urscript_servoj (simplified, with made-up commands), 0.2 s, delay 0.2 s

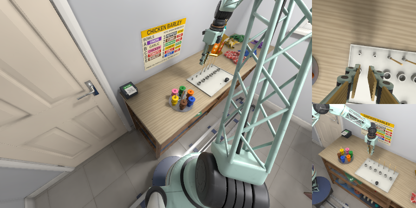R joints 18 41 86 1 54 -53, 847 -258 214, -2 1 -100, 57 -82 -2, 22. Torso joints 166. Base. Camera 52 205 736, 58 -4 -81, -7 -100 0
servoj([0.3093, 0.7212, 1.5049, 0.0101, 0.9354, -0.9187])
rq_move(223)
set_torso([0.166])
set_base([0.000, 0.000, 0.0000])

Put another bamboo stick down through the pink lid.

servoj([0.3482, 0.8326, 1.2837, 0.0013, 1.0235, -0.9515])
set_base([0.000, 0.000, 0.0001])
